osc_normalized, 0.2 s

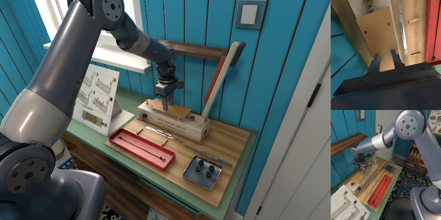R 531 -289 115, 0 0 -100, -84 55 0, 35. Base. Camera -168 -311 600, 81 4 -59, 1 -100 -6

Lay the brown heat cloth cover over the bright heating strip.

[-0.005, -0.003, -0.022, 0.000, 0.000, 0.000, 0.53, 0.000, 0.000, 0.000]
